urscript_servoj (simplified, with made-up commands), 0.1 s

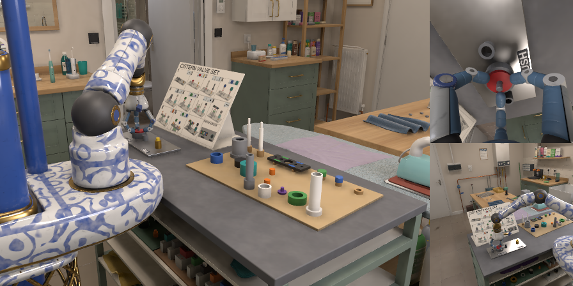R joints -42 56 27 69 -25 60 -60, 380 491 34, 0 1 -100, -66 75 1, 37, tips 0 -30 132, 22 11 132, -22 11 132. Torso joints 585. Base. Camera -250 -947 503, 54 78 -32, 82 -57 0
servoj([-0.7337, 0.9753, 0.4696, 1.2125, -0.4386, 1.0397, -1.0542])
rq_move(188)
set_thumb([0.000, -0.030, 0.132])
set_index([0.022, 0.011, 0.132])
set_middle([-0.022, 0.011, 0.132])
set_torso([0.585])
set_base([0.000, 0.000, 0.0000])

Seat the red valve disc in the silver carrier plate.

servoj([-0.7337, 0.9725, 0.4706, 1.2105, -0.4374, 1.0443, -1.0548])
rq_move(185)
set_thumb([0.000, -0.032, 0.133])
set_index([0.023, 0.011, 0.132])
set_middle([-0.023, 0.012, 0.132])
